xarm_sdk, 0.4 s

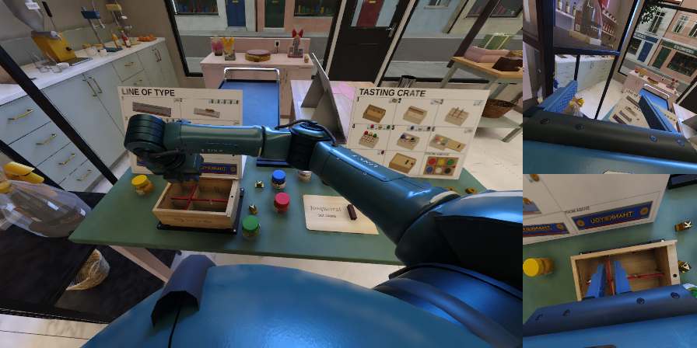R 497 54 110, 37 -12 -92, -33 -94 -1, 16. L 300 381 494, 99 10 -7, 11 -99 8, 110. Base. Head -19 46. Camera 106 -25 477, 66 -23 -72, -32 -95 0
right.set_servo_cartesian([496.5, 53.9, 110.1, -179.5, -23.1, -19.4])
right.set_gripper_position(124)
left.set_servo_cartesian([300.1, 381.4, 493.5, 130.3, -83.8, 55.6])
left.set_gripper_position(850)
base.move(0.0, 0.0, 0.0)
head.move(-18.9, 45.8)

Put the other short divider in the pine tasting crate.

right.set_servo_cartesian([518.0, -36.2, 118.3, -179.9, -22.9, 3.9])
right.set_gripper_position(155)
left.set_servo_cartesian([300.3, 380.6, 493.7, 130.7, -83.9, 55.3])
